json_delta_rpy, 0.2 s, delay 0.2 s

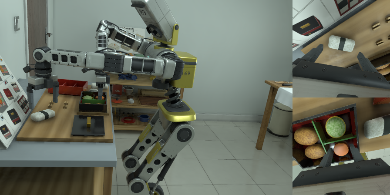R 356 27 59, 0 0 -100, -5 -100 0, 53. L 604 225 92, 0 0 -100, -72 -69 0, 110. Base. Camera 439 1413 537, -22 -92 -32, -98 20 10

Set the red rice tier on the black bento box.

{"right": {"position": {"x": 0.3, "y": -1.0, "z": 21.8}, "grip": 0.73}}
